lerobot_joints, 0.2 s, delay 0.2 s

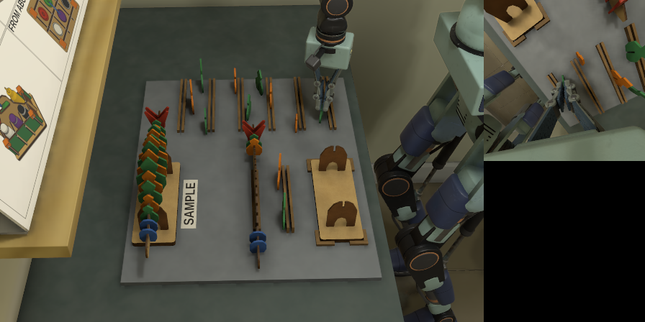R joints 1 29 -1 134 2 16 -72, 373 -10 70, 1 0 -100, 93 -36 1, 3. Torso joints 402. Base. Camera 672 1150 1097, -6 -69 -72, -99 10 -1
{"j1.pos": 0.6, "j2.pos": 29.2, "j3.pos": -1.2, "j4.pos": 133.7, "j5.pos": 1.9, "j6.pos": 16.5, "j7.pos": -72.5, "grip.pos": 2, "t1.pos": 402.5, "forward.pos": 0.0, "left.pos": 0.0, "turn_left.pos": 0.0}

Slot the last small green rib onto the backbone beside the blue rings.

{"j1.pos": 0.4, "j2.pos": 27.3, "j3.pos": -1.3, "j4.pos": 133.8, "j5.pos": 1.8, "j6.pos": 18.3, "j7.pos": -72.1, "grip.pos": 0, "t1.pos": 402.5, "forward.pos": 0.0, "left.pos": 0.0, "turn_left.pos": 0.0}
